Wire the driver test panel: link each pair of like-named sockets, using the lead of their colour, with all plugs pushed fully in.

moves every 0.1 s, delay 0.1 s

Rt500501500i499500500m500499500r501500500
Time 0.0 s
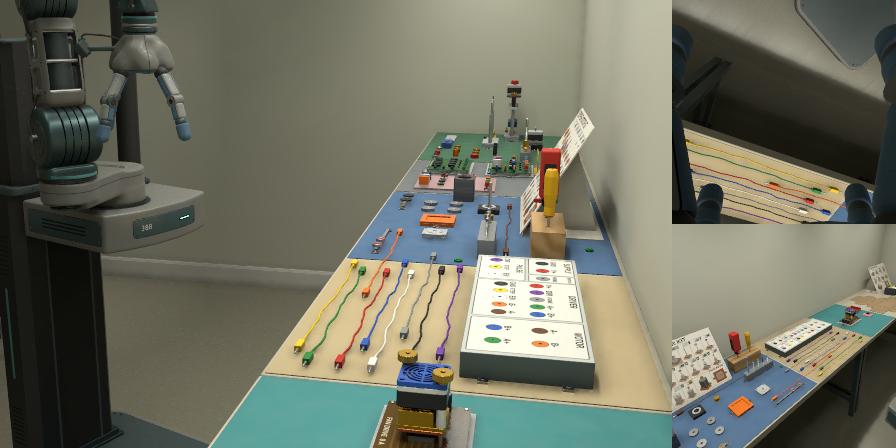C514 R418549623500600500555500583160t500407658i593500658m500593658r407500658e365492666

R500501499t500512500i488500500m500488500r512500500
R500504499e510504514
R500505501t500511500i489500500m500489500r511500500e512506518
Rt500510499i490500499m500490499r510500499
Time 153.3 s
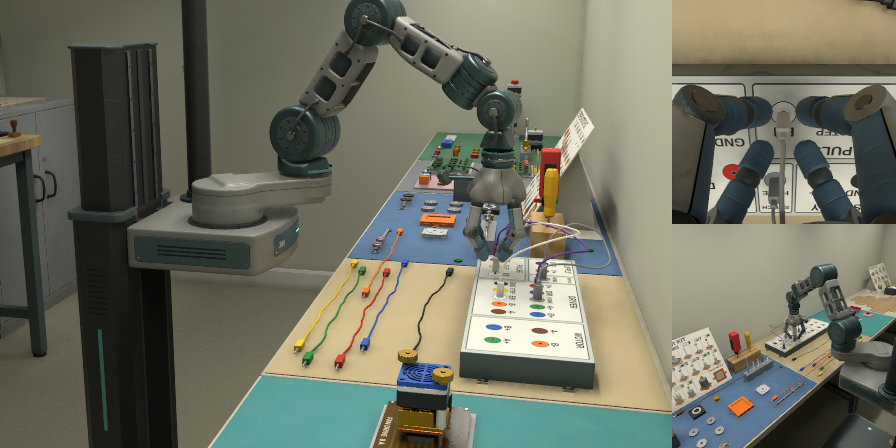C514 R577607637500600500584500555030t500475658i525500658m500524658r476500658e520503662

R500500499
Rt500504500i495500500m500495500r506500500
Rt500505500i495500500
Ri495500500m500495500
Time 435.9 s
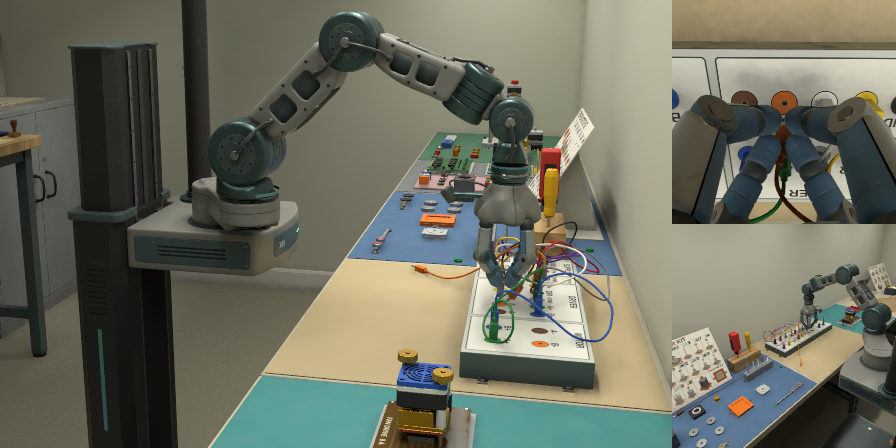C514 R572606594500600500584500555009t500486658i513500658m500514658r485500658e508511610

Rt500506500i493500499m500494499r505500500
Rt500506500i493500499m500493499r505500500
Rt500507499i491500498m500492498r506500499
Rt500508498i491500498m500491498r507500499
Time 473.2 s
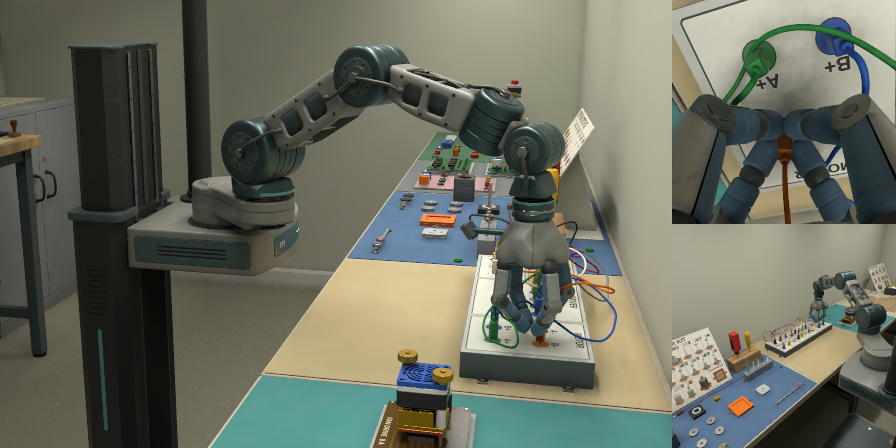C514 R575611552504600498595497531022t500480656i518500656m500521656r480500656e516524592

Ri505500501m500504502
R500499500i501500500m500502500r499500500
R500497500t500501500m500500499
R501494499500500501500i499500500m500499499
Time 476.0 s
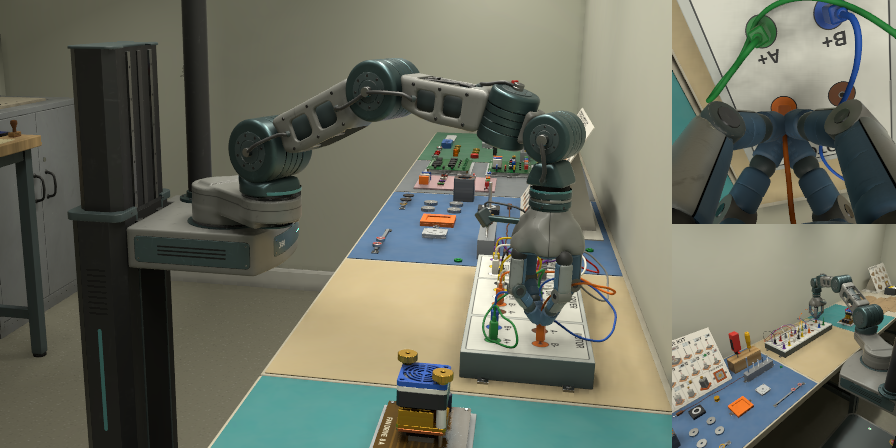C514 R578606550500600500595500531000t500492656i511500657m500508657r492500657e521529592

Rt500510495i481500489m500483490r517500489
R500503500t500506497i486500493m500489494r511500493
Rt500504499i491500496m500494497r507500496
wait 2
R499504500
R499505500
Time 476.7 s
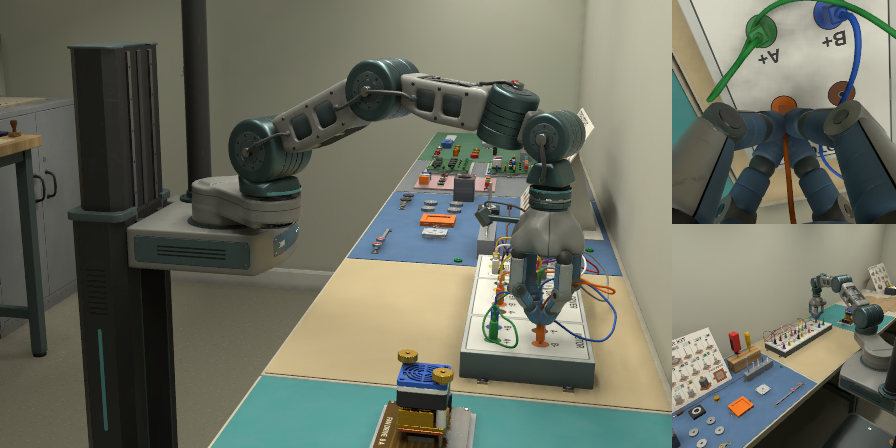C514 R578606550500600500595500531000t500491657i512500658m500509657r492500657e521529592

R500507500
R500510500
R500513500
R500515500
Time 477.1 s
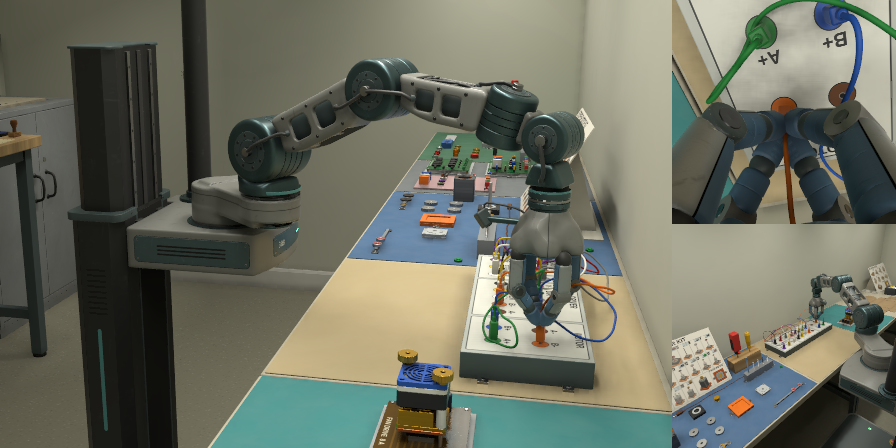C514 R578607550501600499595499531000t500491657i512500658m500509657r492500657e521529592

R499515501
R499516501t500506497i489500495m500492496r508500496
R499516501i488500494m500490495r509500495
Rt500508496i487500493m500489494r511500494
Rt500509495i485500492m500488493r512500493
hold
Rt500510495i484500492m500487493r513500493
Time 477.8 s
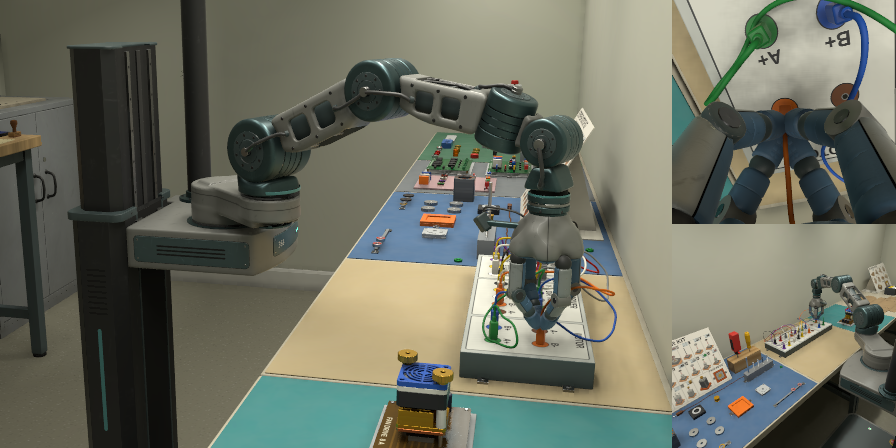C514 R578608550501600499595499531000t500490657i512500658m500509657r492500657e521529592

R499511501t500504497i491500494m500494495r506500495
R499507501t500493499i504500498m500507499r493500499
R499504501t500485501i513500500m500515501r484500501
R499500501t500484501i514500501m500517502r482500502
R500495500i513500502m500515502r483500502
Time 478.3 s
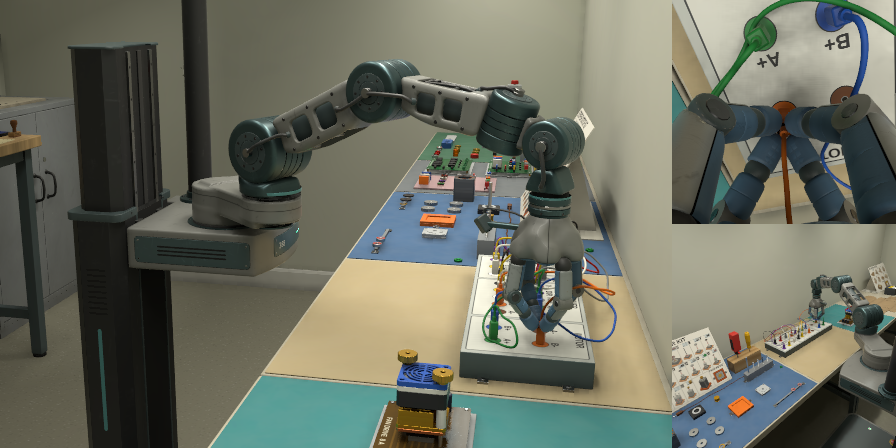C514 R578608550500600500595500531023t500478657i520500657m500520657r481500657e521529592

R500492500t500496500i506500501m500506501r493500501
R500487500i501500500
R500479500t500501500m500499500r502500500
R499469501
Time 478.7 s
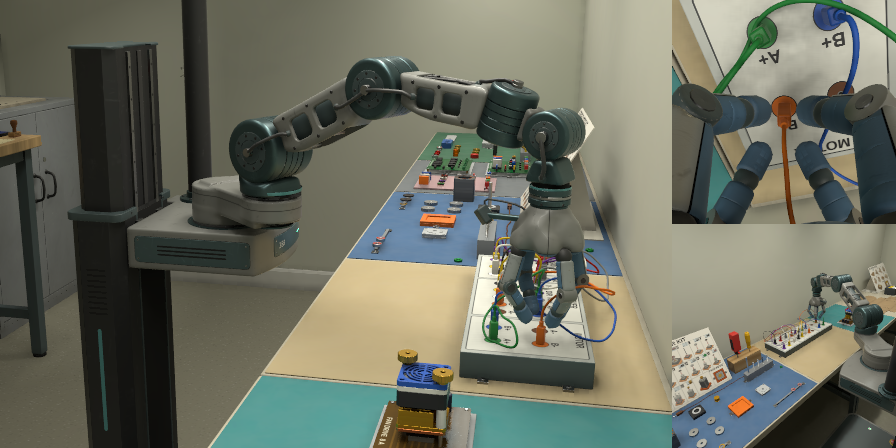C514 R578602550500600500595500531033t500474657i526500658m500526658r473500658e520527592

R496463504
R486463511
R474466520e471464512
R466470526e463461515
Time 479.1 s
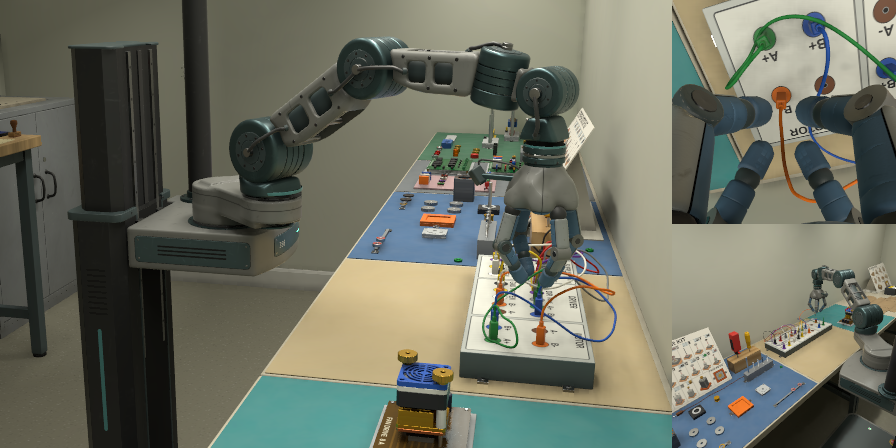C514 R572587555500600500595500531032t500474657i526500658m500526658r475500658e513516596

R464473528
R463478530
R462482531501500501500
R460486531
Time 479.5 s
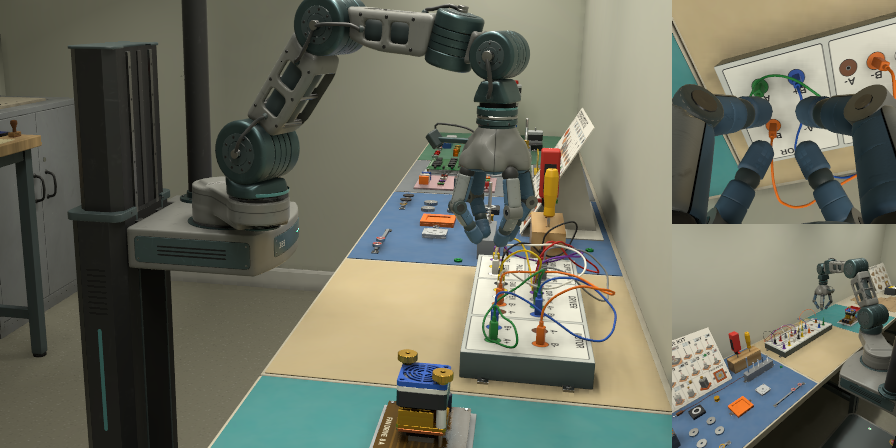C514 R557577567501600499595500531032t500474657i526500658m500526658r475500658e495501605

R459490532
R459495533
R460498533
R462500530
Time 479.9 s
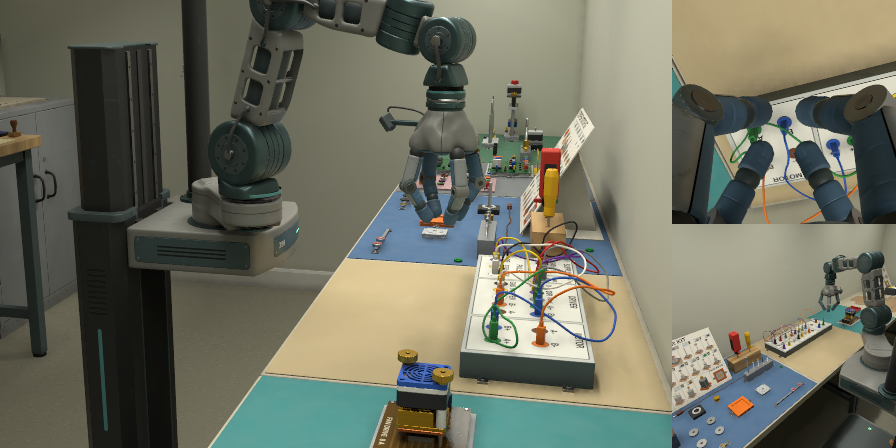C514 R539574581501600499595500531032t500474657i526500658m500526658r475500658e477494615

R466501526
R476504519
R486506512
R493505506
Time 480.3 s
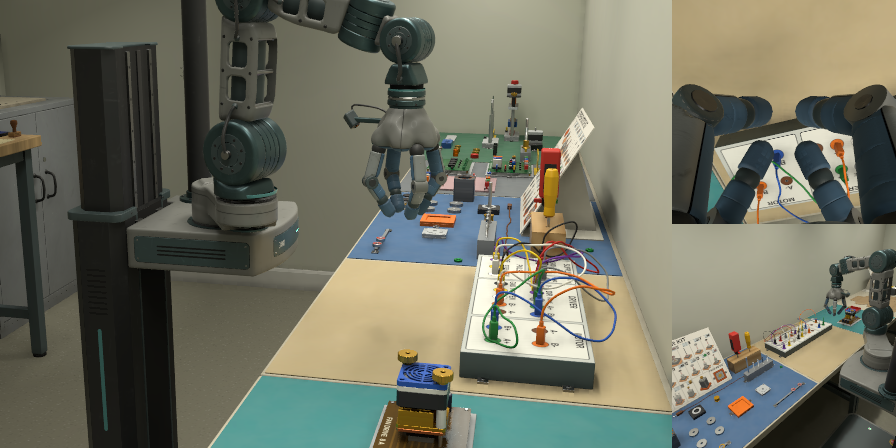C514 R528576589500600500595500531032t500474657i526500658m500526658r475500658e465492620

hold
hold
hold
hold
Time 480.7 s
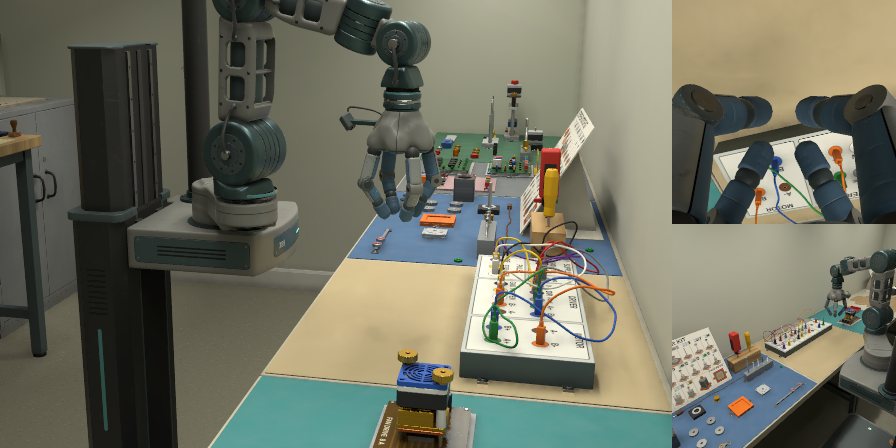C514 R528576590500600500595500531032t500474657i526500658m500526658r475500658e465492620

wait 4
B500500502
B500500506
B500500513
B500500521
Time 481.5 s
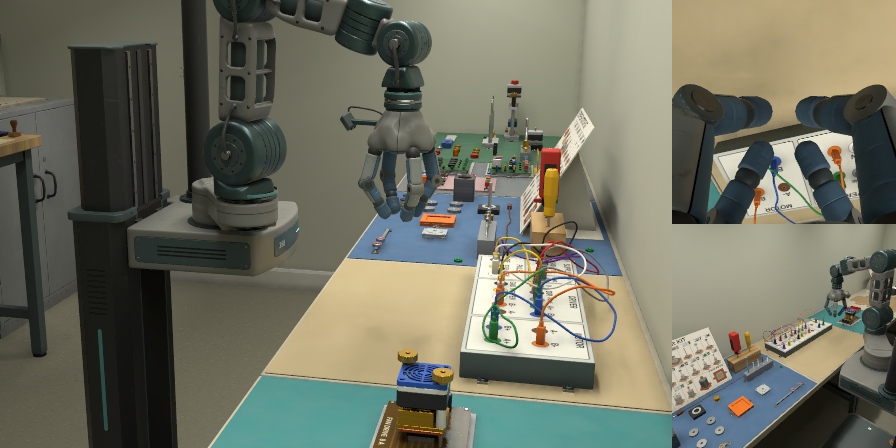C514 R528576591500600500595500532032t500474657i526500658m500526658r475500658e466492620

B500500528
B500500534
B500500540
B500500545
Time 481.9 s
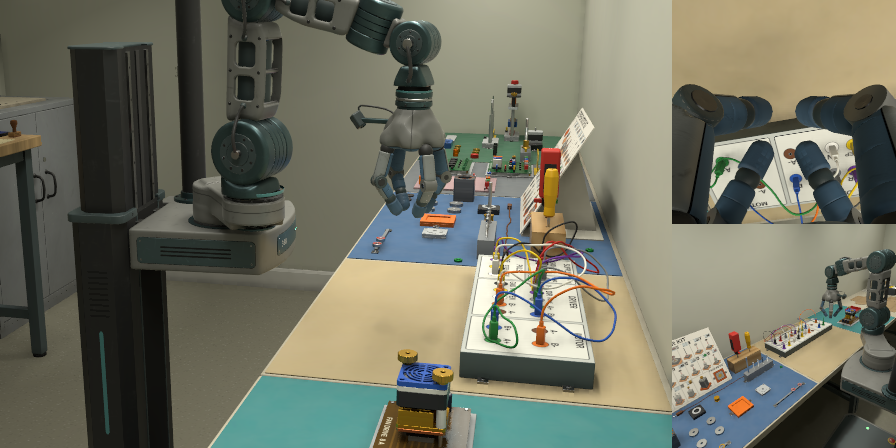C514 R535576600500600500591500541032t500474657i526500658m500526658r475500658e470492624

R501500501 B500500551
B500500556
B500500561
B500500565
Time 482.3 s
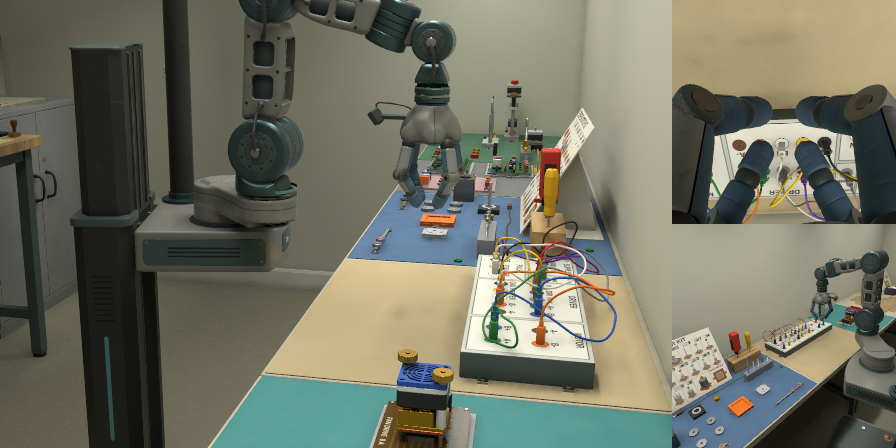C514 R544576618500600500583500555032t500474657i526500658m500526658r475500658e476492631

B500500569
B500500572
B500500576
B500500579
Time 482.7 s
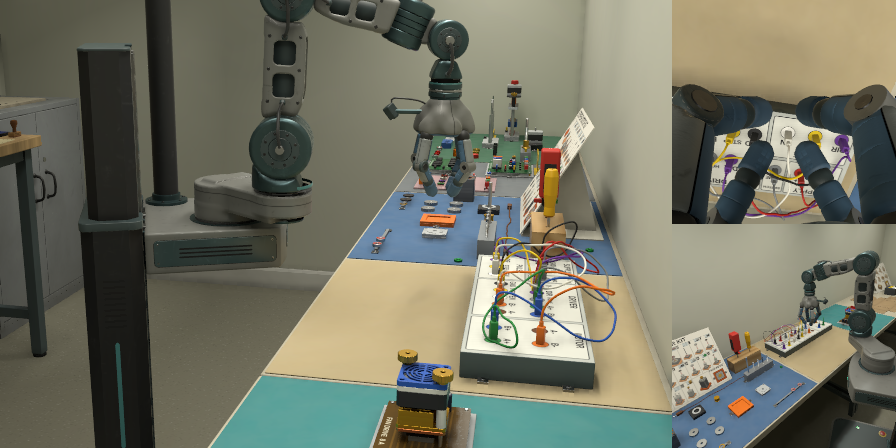C514 R551576643500600500570500572032t500474657i526500658m500526658r475500658e483492641

B500500580
B500500581
B500500583
B500500583
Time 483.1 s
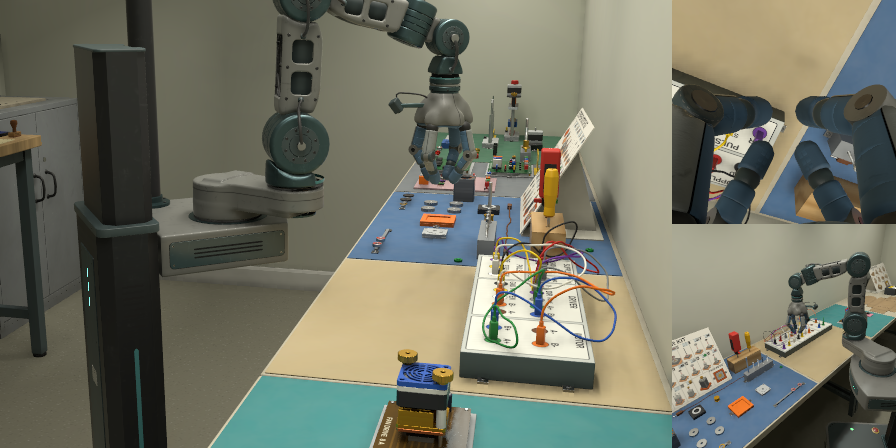C514 R553576673500600500550500587032t500474657i526500658m500526658r475500658e487492654

B500500582
B500500581
B500500580
B500500578
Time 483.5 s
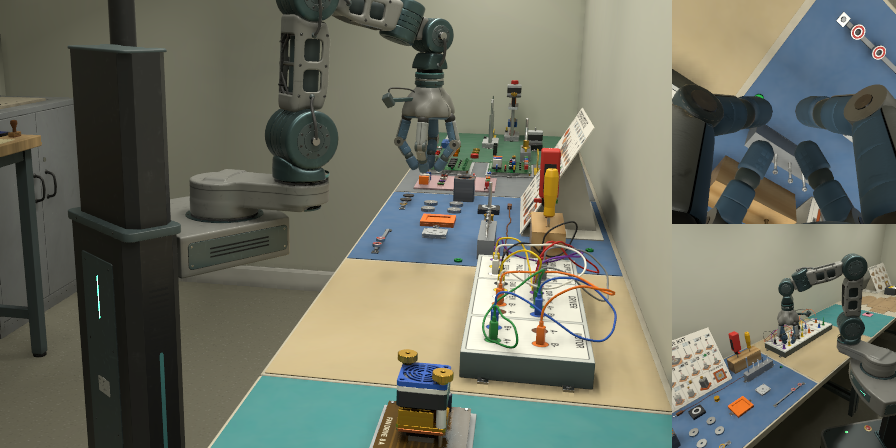C514 R547576702500600500526500597032t500474657i526500658m500526658r475500658e488492668

B500500575
B500500572
B500500568
B500500564
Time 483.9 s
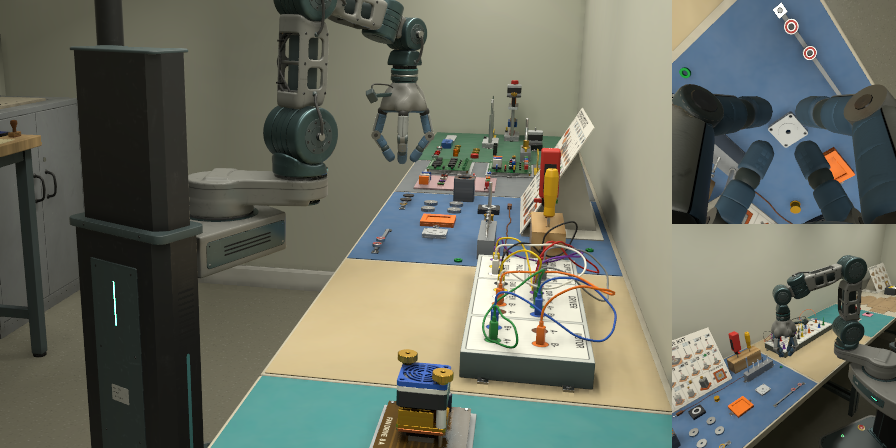C514 R535576727500600500503500600032t500474657i526500658m500526658r475500658e485492680

B500500559
B500500554
B500500548
B500500542
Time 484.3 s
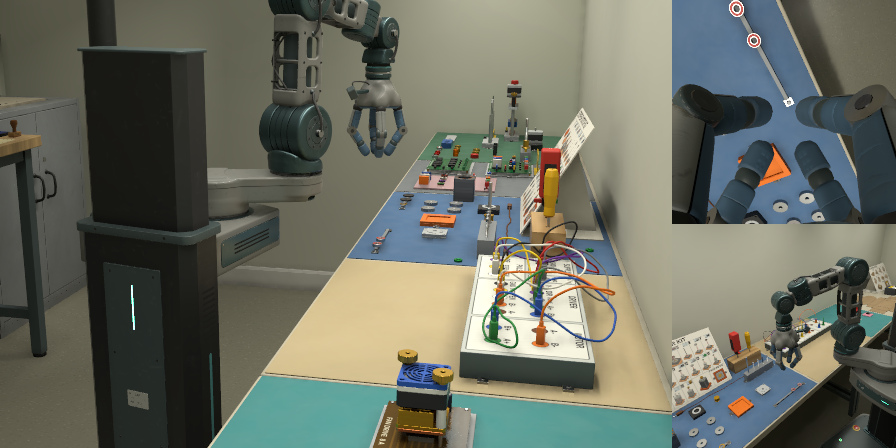C514 R522576744500600500485500599032t500474657i526500658m500526658r475500658e482492688

B500500536
B500500531
R501500499 B500500524
B500500517
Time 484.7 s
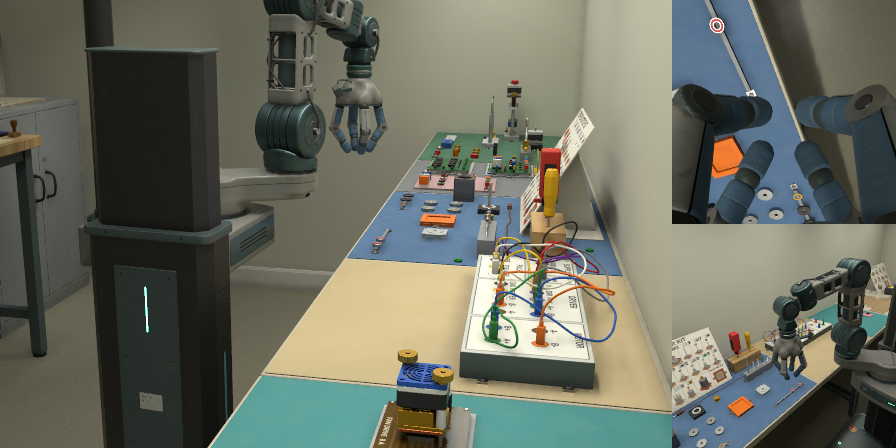C514 R513576753500600500475500597032t500474657i526500658m500526658r475500658e479492693

B500500510
hold
B505500501
B514500500
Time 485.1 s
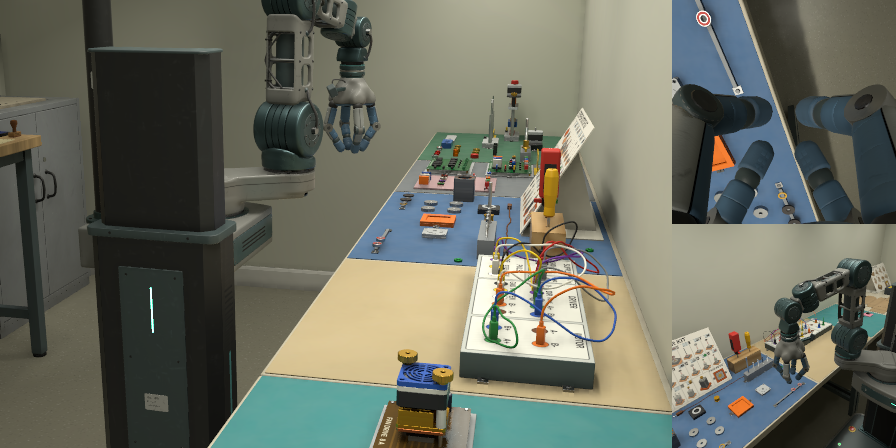C514 R511576755500600500472500596032t500474657i526500658m500526658r475500658e479492694

B525500499
B534500499
B542500499
B549500499
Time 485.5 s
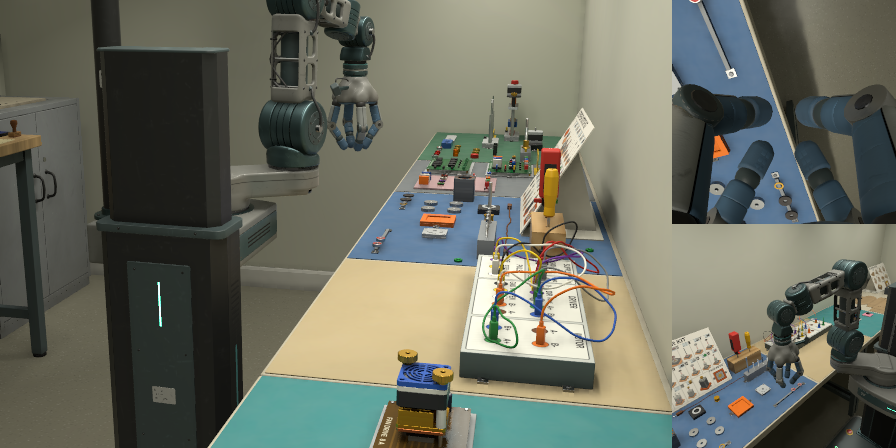C514 R514576767500600500472500596032t500474657i526500658m500526658r475500658e482492708

B556500500
B561500500
B564500500
B565500499
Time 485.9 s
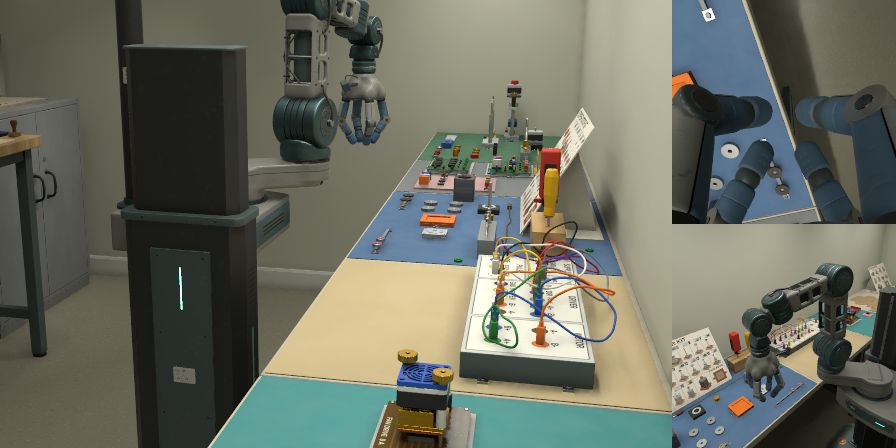C514 R520576792500600500472500596032t500474657i526500658m500526658r475500658e489492734

B565500499
B564500499
B561500499
B557500500
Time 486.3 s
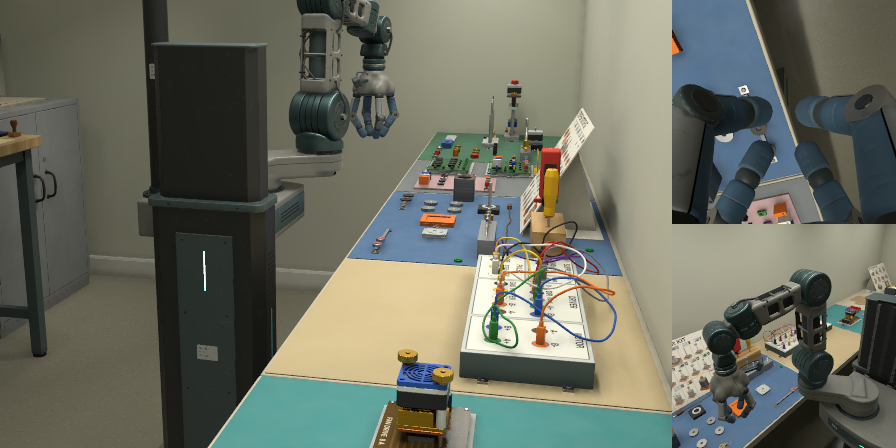C514 R527576820500600500472500596032t500474657i526500658m500526658r475500658e496492762

B551500500
B544500500
B536500500
B526500500
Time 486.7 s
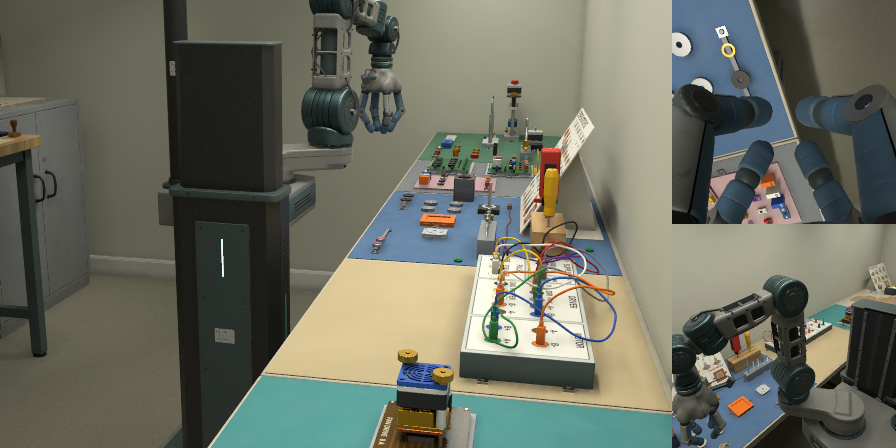C514 R533576841500600500472500596032t500474657i526500658m500526658r475500658e501492781

B516500500
B507500499
B502500497
B500500491
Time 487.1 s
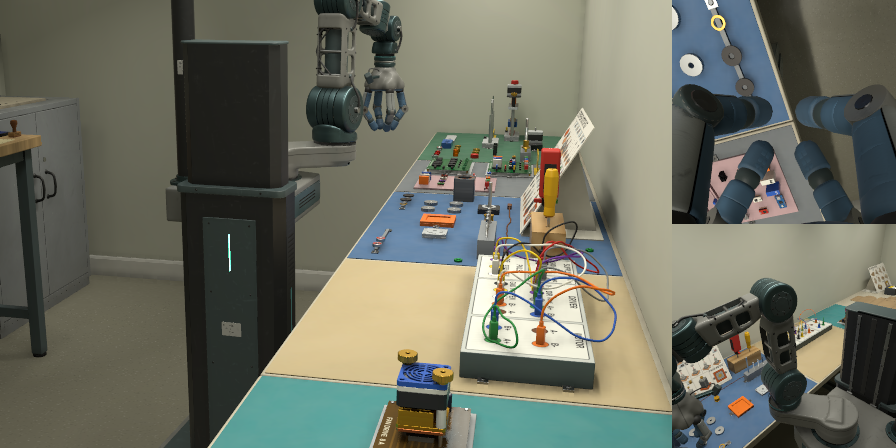C514 R534576847500600500473500596032t500474657i526500658m500526658r475500658e502492786

B499500483
B499500476
R501500499 B500500470
B500500463
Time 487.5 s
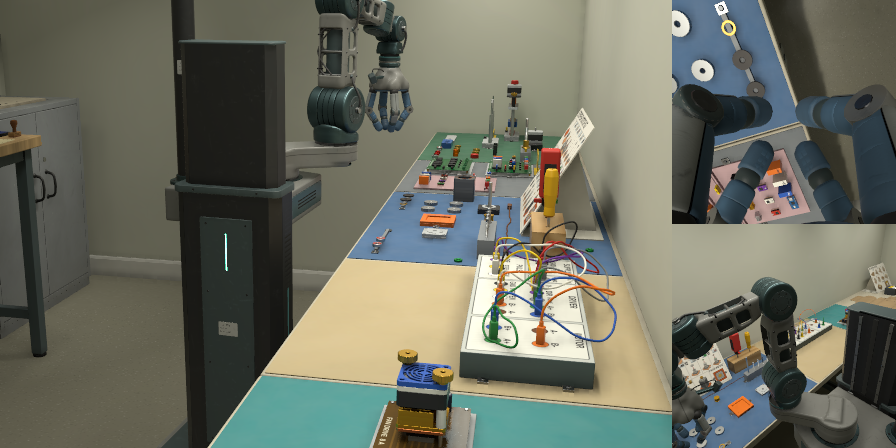C514 R539576842500600500478500598032t500474657i526500658m500526658r475500658e504492782

B500500457
B500500452
B500500447
B500500442
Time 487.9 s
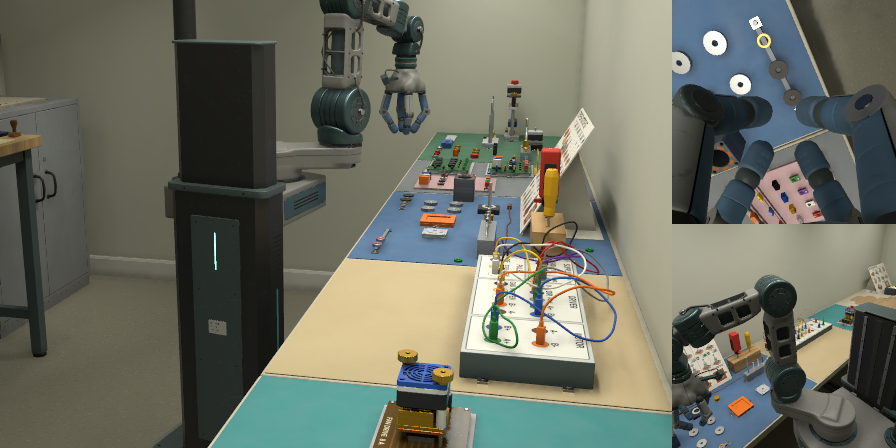C514 R551576830500600500492500600032t500474657i526500658m500526658r475500658e507492775

R500500499 B500500437
B500500433
B500500429
B500500425
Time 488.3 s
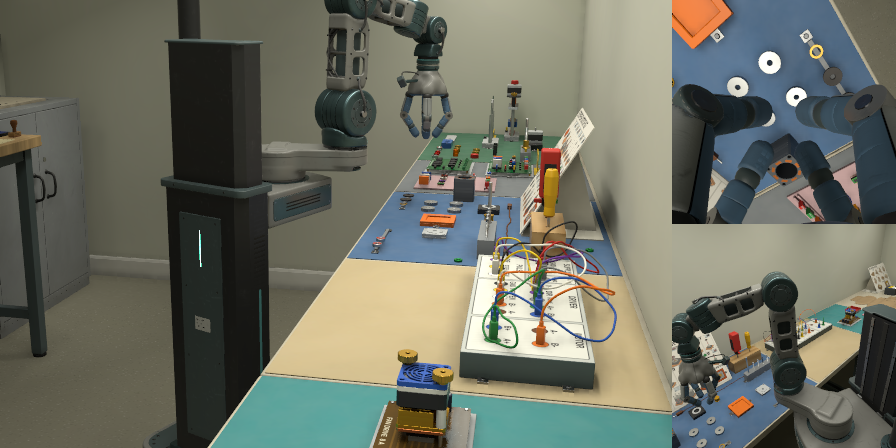C514 R564576810500600500512500599032t500474657i526500658m500526658r475500658e510492764

B500500422
B500500420
B500500419
B500500418
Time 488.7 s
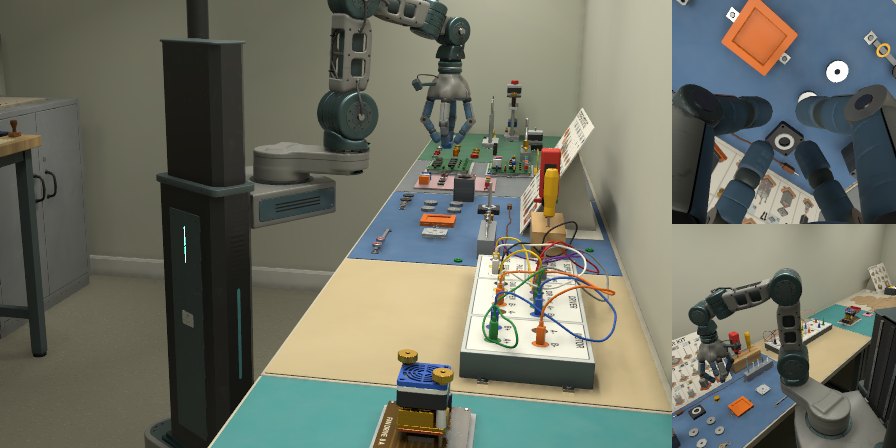C514 R574576782500600500535500594032t500474657i526500658m500526658r475500658e511492751

B500500418
B500500418
B500500419
B500500420
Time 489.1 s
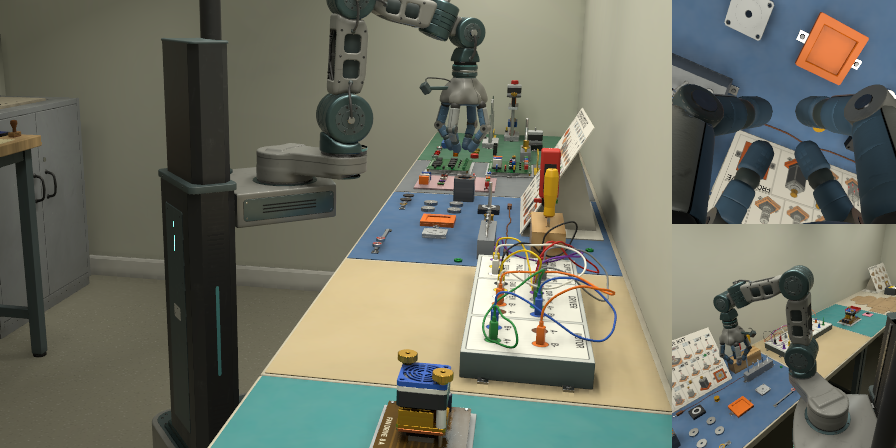C514 R576576752500600500558500582032t500474657i526500658m500526658r475500658e508492738

B500500422
B500500424
B500500428
B500500432
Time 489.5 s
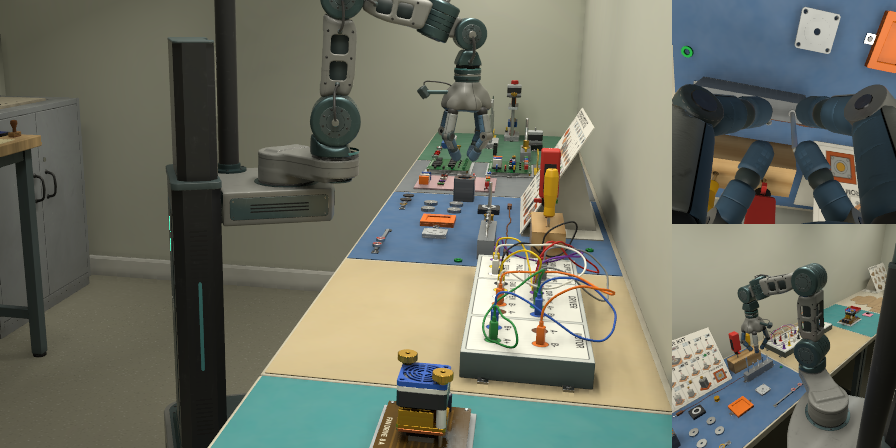C514 R572576724500600500576500565032t500474657i526500658m500526658r475500658e502492726

B500500436
B500500440
B500500445
B500500451
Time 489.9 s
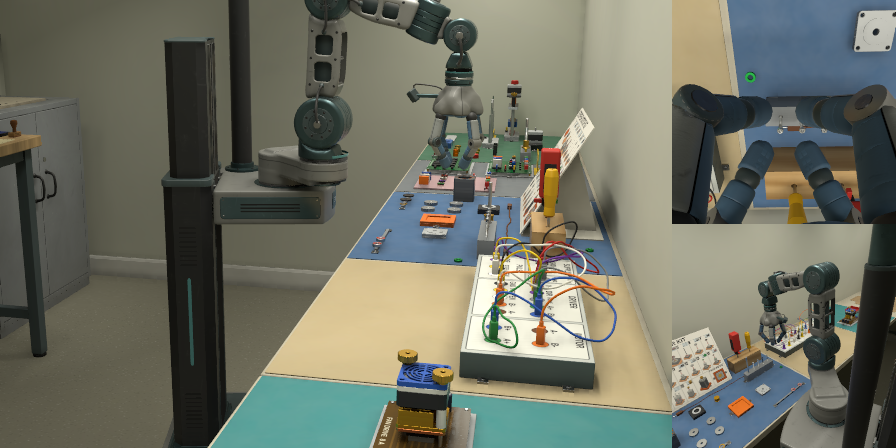C514 R564576702500600500587500549032t500474657i526500658m500526658r475500658e496492718

B500500457
B500500463
B500500469
B500500476
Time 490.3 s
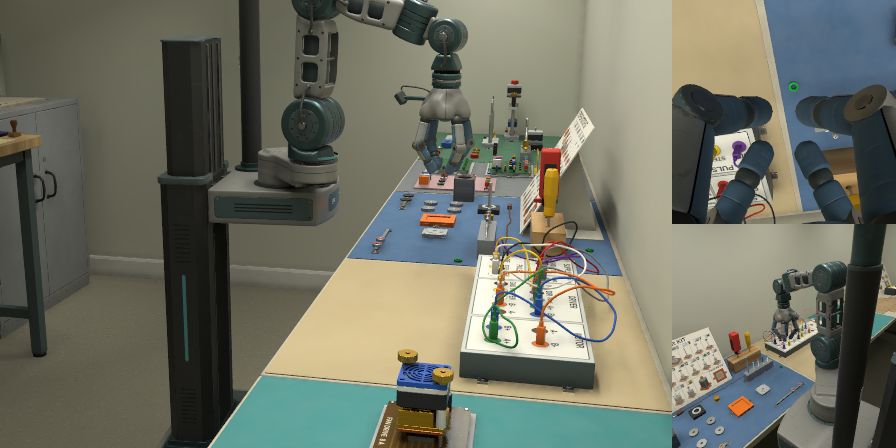C514 R556576689500600500593500538032t500474657i526500658m500526658r475500658e491492714

B500500483
R501500501 B500500490
B500500496
hold
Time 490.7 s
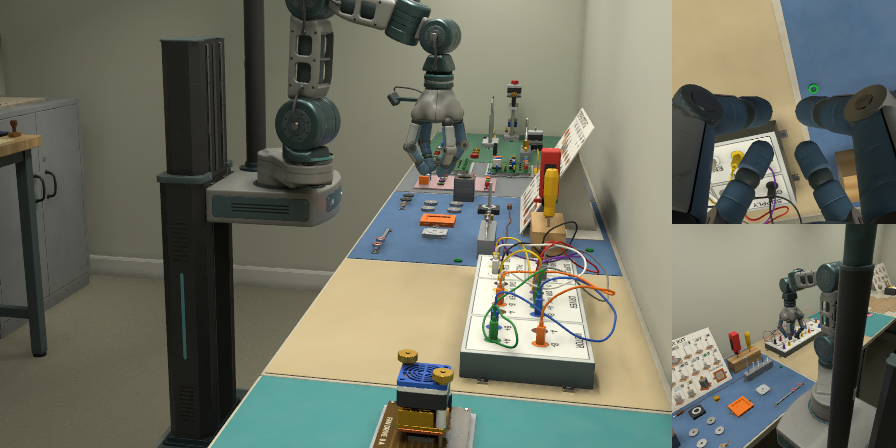C514 R553576684500600500594500533032t500474657i526500658m500526658r475500658e489492713

hold
R501489503500498500500t500501500i499500500m500499500r501500500
R503479508499495500500
R507483518498490499500
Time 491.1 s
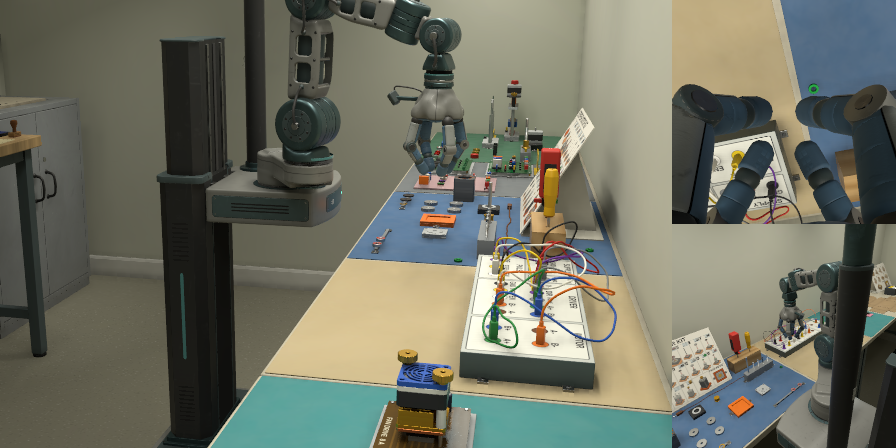C514 R553573685500600500594500535032t500475657i525500658m500525658r475500658e488492714

R512494527497485499500
R515499535497482499500
R517500540497481499500
R518500541497482500500
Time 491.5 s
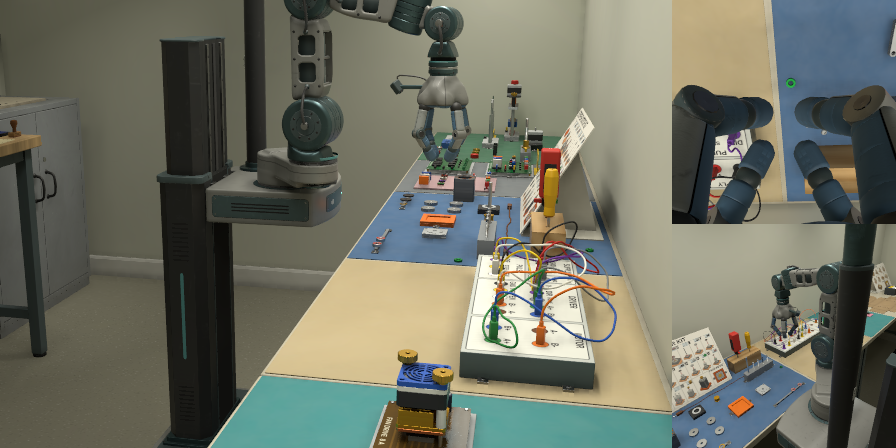C514 R558570697502600496583500555031t500475657i525500658m500525658r476500658e488492717

R519500541496482500500
R519500542496482500500
R518500542497482500500
R518500541497482500500
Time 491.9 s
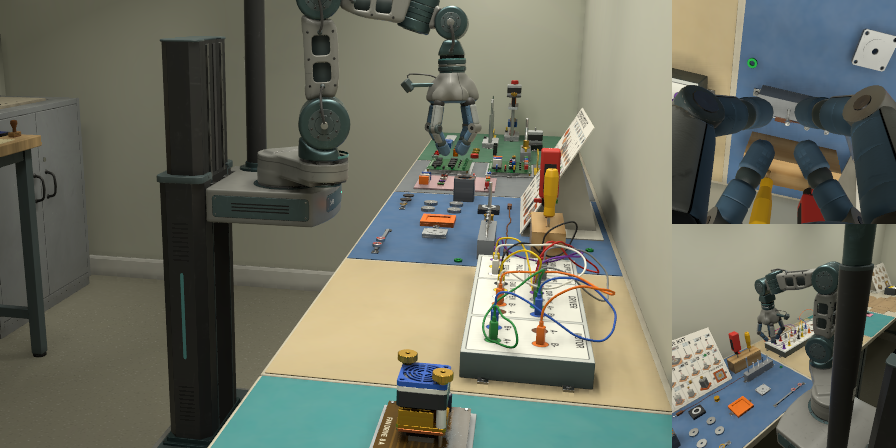C514 R566570715504600491565504576031t500475657i525500658m500525658r476500658e494492720

R519500541496482500500
R519500541496482501500
R519500542496482501500
R519500541496482501500
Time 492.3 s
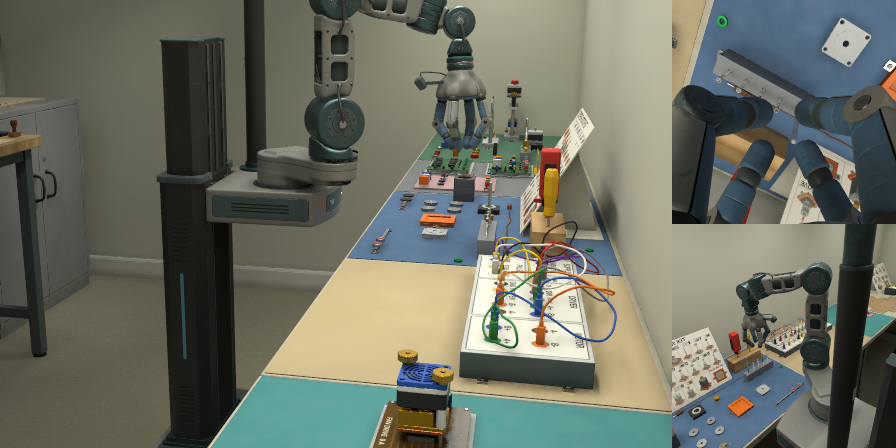C514 R575570733506599487543510590031t500475657i525500658m500525658r476500658e505492726

R520500542496482501500
R520500542495482501500
R520500542495482501500
R519499542495482501500
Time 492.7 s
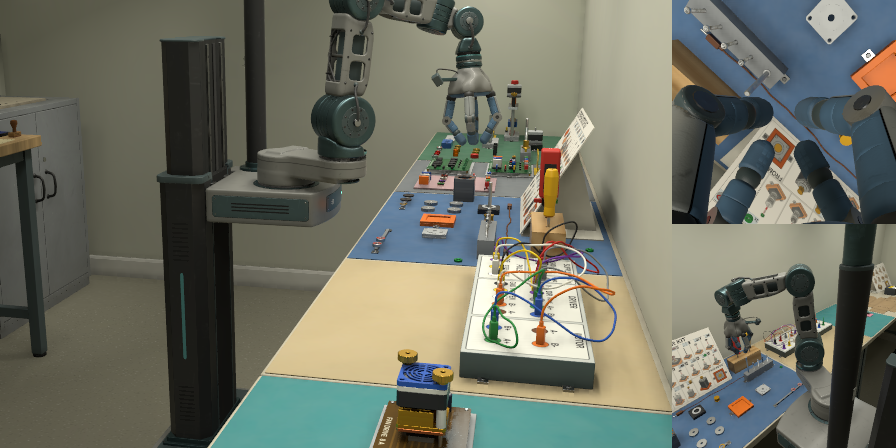C514 R583570751508598482517517597031t500475657i525500658m500525658r476500658e517493737

R520499542495482502500
R520500542495483502500
R520500543495483502500
R520500542495482502500
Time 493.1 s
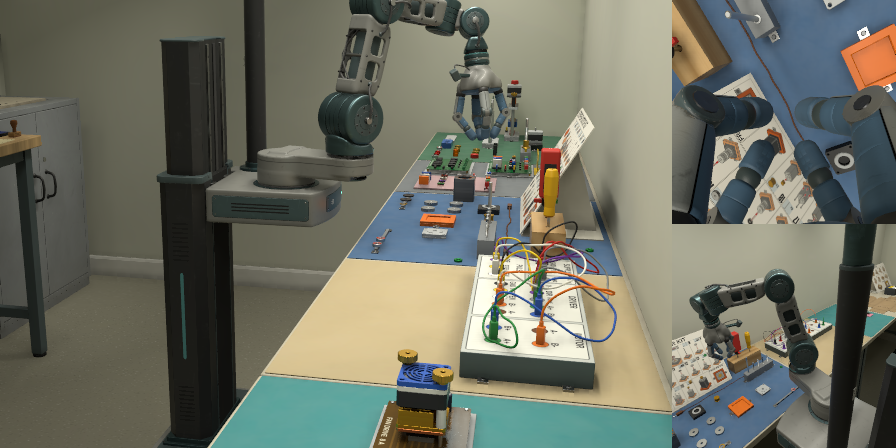C514 R592570769510597477490524597031t500475657i525500658m500525658r476500658e528496754

R520501542495482502500
R520504543495483503500
R520508543494483503500
R521514543494482503500
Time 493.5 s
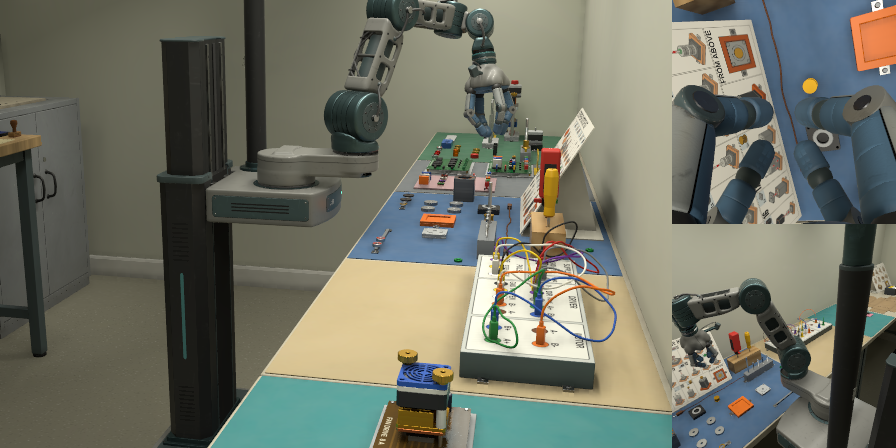C514 R601571787512596474465529589031t500475657i525500658m500525658r476500658e538501776

R520519543494482503500
R519525540494483503500
R518530536494483503500
R514534526495486503500
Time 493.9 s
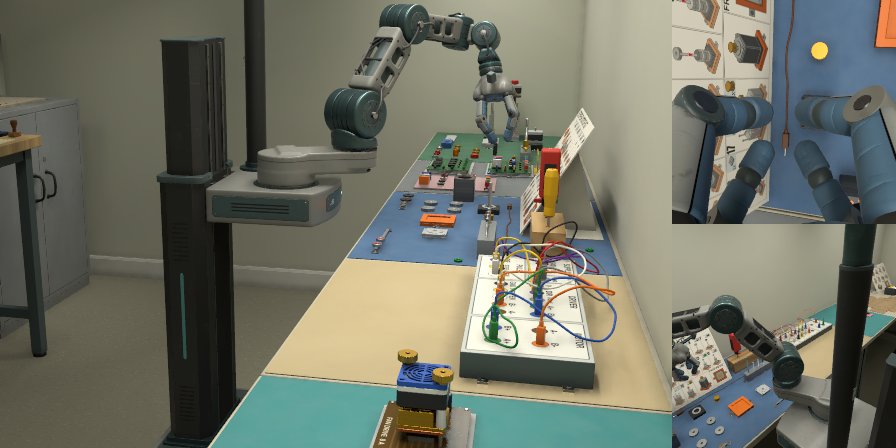C514 R609580805514594468442534574031t500475657i525500658m500525658r476500658e545511797

R510535517497490502500
R505531508499494501500e508514498
R502523503
R501512500
